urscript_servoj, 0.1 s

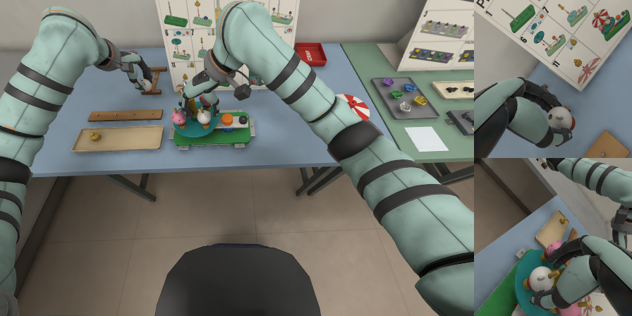R joints 81 17 -35 88 105 -104 12, 512 95 115, 3 1 -100, -1 100 1, 47, tips 13 10 105, 20 69 105, 5 69 106. L joints 60 57 -21 95 81 -97 56, 646 290 92, 1 0 -100, -99 11 -1, 29, tips 12 -17 105, 20 -58 105, 6 -59 105. Torso joints 134. Base. Head 1 46. Camera 214 3 439, 47 1 -88, 2 -100 0
servoj([1.4205, 0.3035, -0.6152, 1.5293, 1.8266, -1.8182, 0.2165]) # right
rq_move(108) # right
set_thumb([0.013, 0.010, 0.105]) # right
set_index([0.020, 0.069, 0.105]) # right
set_middle([0.005, 0.069, 0.106]) # right
servoj([1.0505, 0.9944, -0.3603, 1.6512, 1.4213, -1.6860, 0.9699]) # left
rq_move(164) # left
set_thumb([0.012, -0.017, 0.105]) # left
set_index([0.020, -0.058, 0.105]) # left
set_middle([0.006, -0.059, 0.105]) # left
set_torso([0.134])
set_base([0.000, 0.000, 0.0000])
set_head([0.0166, 0.8032])

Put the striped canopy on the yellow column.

servoj([1.4947, 0.3409, -0.6011, 1.5367, 1.9063, -1.8580, 0.2902]) # right
rq_move(109) # right
servoj([1.1369, 1.0094, -0.4075, 1.7468, 1.5120, -1.8265, 1.1599]) # left
rq_move(211) # left
set_thumb([0.013, -0.025, 0.103]) # left
set_index([0.019, -0.055, 0.104]) # left
set_middle([0.006, -0.055, 0.104]) # left
set_base([0.000, 0.000, 0.0001])
